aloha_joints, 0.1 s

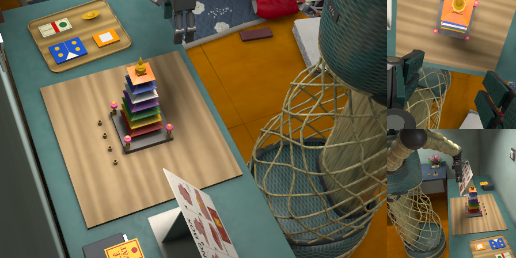R joints 128 36 49 128 106 59 73, 563 -98 420, 1 1 -100, 7 -100 -1, 80. Torso joints 824. Camera 822 884 1478, -18 -52 -83, -97 22 7
[2.235, 0.621, 0.858, 2.234, 1.844, 1.033, 1.275, 0.72, 0.824]

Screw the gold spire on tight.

[2.234, 0.620, 0.858, 2.235, 1.849, 1.036, 1.274, 0.72, 0.824]
